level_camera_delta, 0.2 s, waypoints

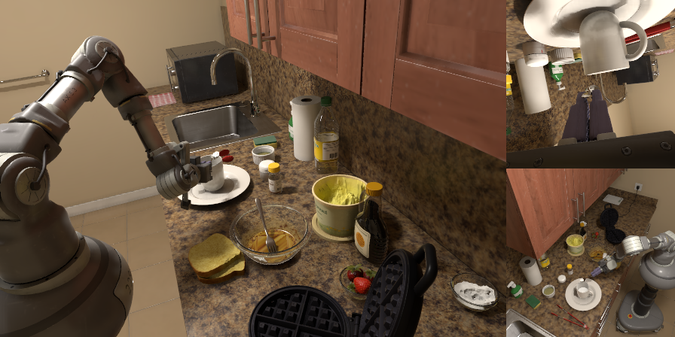R -199 513 955, 21 32 92, -98 0 22, 7. Camera 667, -5 49 87, 99 10 0

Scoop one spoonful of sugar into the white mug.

R481504514500491500493
